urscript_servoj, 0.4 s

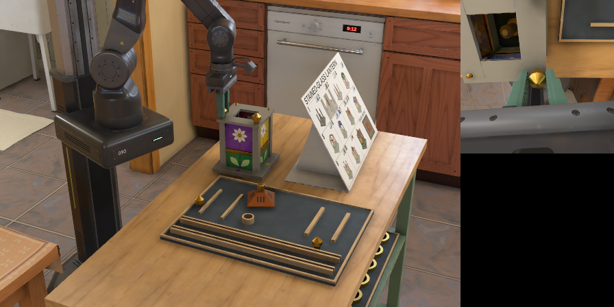R joints -42 24 115 0 41 15, 345 173 195, 0 0 -100, 46 -89 0, 24. Torso joints 487. Base. Camera 1669 -990 958, -66 59 -46, 67 74 -1
servoj([-0.7403, 0.4110, 2.0089, -0.0001, 0.7204, 0.2626])
rq_move(200)
set_torso([0.487])
set_base([0.000, 0.000, 0.0000])

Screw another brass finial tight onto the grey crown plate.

servoj([-0.7366, 0.4121, 2.0087, -0.0012, 0.7206, 1.2196])
rq_move(255)
set_base([0.000, 0.000, 0.0001])
